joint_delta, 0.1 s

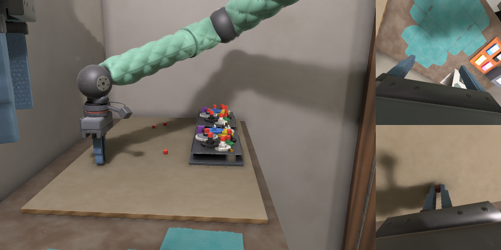R joints 20 69 -41 100 66 -74 49, 627 -580 831, 0 0 -100, 42 91 0, 13. L joints 79 28 -85 103 80 -92 74, 739 -13 1093, 0 0 -100, 0 100 0, 110. Torso joints 835. Base. Camera 693 297 1153, -33 -91 -26, -94 34 0

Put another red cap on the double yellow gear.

R487533510537517502515487 L500500500501500500500500
